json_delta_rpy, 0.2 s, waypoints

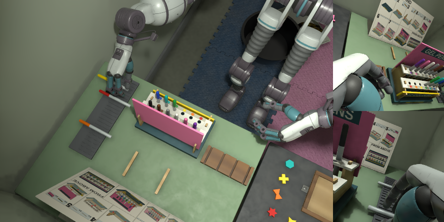R 590 -394 55, 31 25 -92, 94 3 33, 22, tips 21 37 154, 30 79 155, 5 79 154. L 441 87 163, -12 -88 -47, -95 -3 31, 40, tips 21 -28 153, 30 -88 155, 6 -88 154. Camera 927 46 1147, -30 -22 -93, -57 82 -1

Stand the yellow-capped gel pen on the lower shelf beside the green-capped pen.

{"right": {"position": {"x": -0.6, "y": -30.0, "z": 1.6}, "rotation": {"roll": -4.6, "pitch": 4.4, "yaw": 0.3}, "thumb": {"thumb_x": 0.1, "thumb_y": -0.8, "thumb_z": -0.7}, "index": {"index_x": 0.0, "index_y": -0.4, "index_z": -0.8}, "middle": {"middle_x": 0.0, "middle_y": -0.6, "middle_z": 0.1}}, "left": {"position": {"x": 0.1, "y": -0.2, "z": -0.1}, "thumb": {"thumb_x": -0.3, "thumb_y": 0.7, "thumb_z": 0.0}, "index": {"index_x": 0.0, "index_y": 0.4, "index_z": 0.0}, "middle": {"middle_x": 0.0, "middle_y": 0.5, "middle_z": 0.0}}}
